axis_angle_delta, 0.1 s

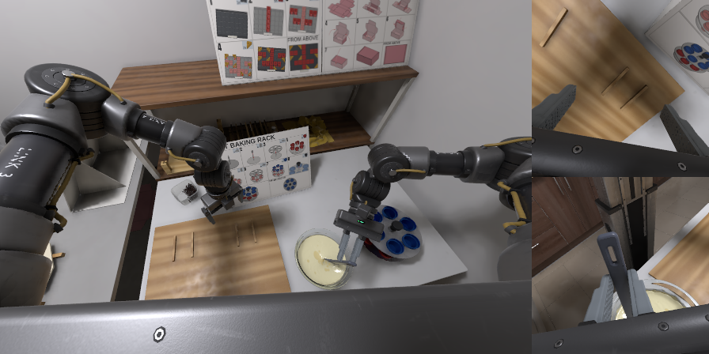R 231 -226 986, -77 37 -52, 44 90 0, 20. L 419 119 933, 0 0 -100, 65 -76 0, 110. Base. Head -3 53. Camera 122 -5 1509, 60 -3 -80, -4 -100 0

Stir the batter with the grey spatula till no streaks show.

right position: 4.7 1.5 0.0; rotation: -0.74 -0.36 0.57 0.5; gripper: 0.0
left position: 0.1 0.1 -0.1; rotation: -0.57 0.82 -0.09 0.1
base: 0.0 0.0 0.0
